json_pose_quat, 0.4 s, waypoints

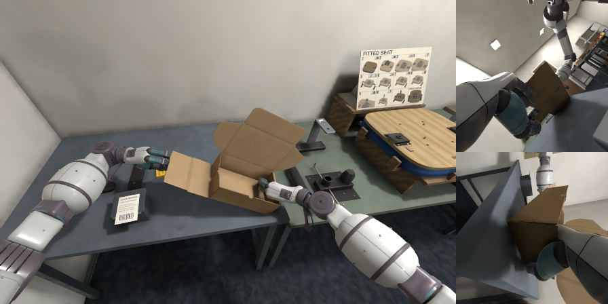R 685 -123 28, 76 23 -61, -2 95 32, 3, tips 22 49 153, 29 73 152, 6 72 153. L 666 295 142, 20 -80 -57, 20 60 -77, 45, tips 21 -25 153, 34 -91 155, 9 -91 154. Base. Head 5 44. Camera 148 6 740, 72 6 -69, 9 -100 0
{"right": {"position": [0.685, -0.123, 0.028], "rotation": [0.416, 0.059, 0.894, 0.154], "gripper": 0.003, "thumb": [0.022, 0.049, 0.153], "index": [0.029, 0.073, 0.152], "middle": [0.006, 0.072, 0.153]}, "left": {"position": [0.666, 0.295, 0.142], "rotation": [0.134, 0.047, 0.885, -0.442], "gripper": 0.045, "thumb": [0.021, -0.025, 0.153], "index": [0.034, -0.091, 0.155], "middle": [0.009, -0.091, 0.154]}, "base": [0.000, 0.000, 0.000], "head": [0.086, 0.768]}

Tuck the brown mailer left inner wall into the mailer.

{"right": {"position": [0.683, -0.114, 0.019], "rotation": [0.449, 0.034, 0.887, 0.099], "gripper": 0.000, "thumb": [0.026, 0.081, 0.138], "index": [0.030, 0.059, 0.147], "middle": [0.006, 0.064, 0.150]}, "left": {"position": [0.664, 0.291, 0.134], "rotation": [0.136, 0.041, 0.896, -0.420], "index": [0.034, -0.090, 0.154]}}
